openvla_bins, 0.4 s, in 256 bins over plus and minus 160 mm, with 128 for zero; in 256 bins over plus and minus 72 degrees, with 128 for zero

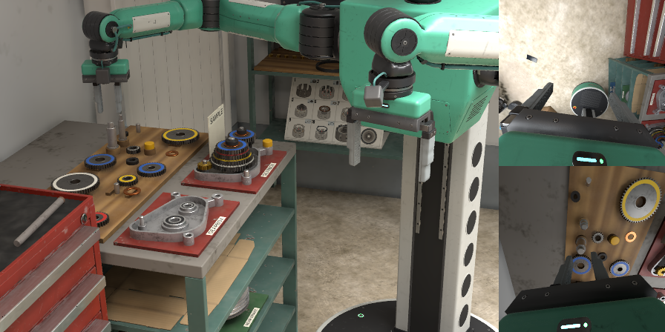R -354 -149 2107, 3 91 41, 100 -1 -4, 36. L 219 -2 1306, 3 91 40, -81 -21 54, 110. Base. Camera 836, -3 -92 -40

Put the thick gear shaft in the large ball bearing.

127 132 132 128 128 128 83 128 128 128 128 128 128 255 128 128 128
